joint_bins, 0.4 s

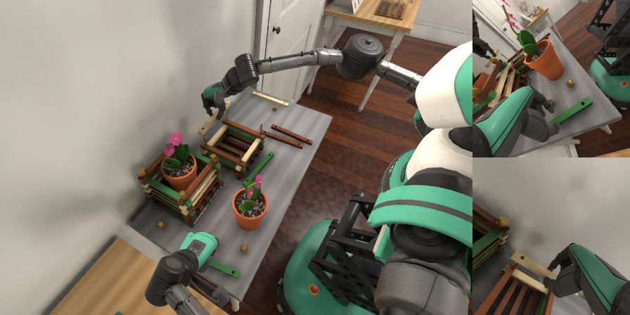R joints 111 3 -95 60 70 -69 57, 664 76 966, 1 0 -100, 100 9 1, 3, tips 15 34 124, 16 59 125, 7 45 63, -10 42 56, -22 42 51. L joints 70 94 -71 98 128 -69 -82, 410 414 841, -1 0 -100, -25 97 1, 11, tips 15 -29 124, 15 -65 125, 6 -43 74, -10 -40 66, -21 -39 60. Torso joints 188. Base. Camera 242 513 1514, 37 -49 -79, -80 -60 0

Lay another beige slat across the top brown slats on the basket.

126 128 121 129 129 133 131 0 128 128 128 128 128 128 128 128 128 128 128 128 128 128 128 128 128 128 128 128 128 128 29 128 128 128 128 128 128 128 128 128 128 128 128 128 128 128 128 128 128 128
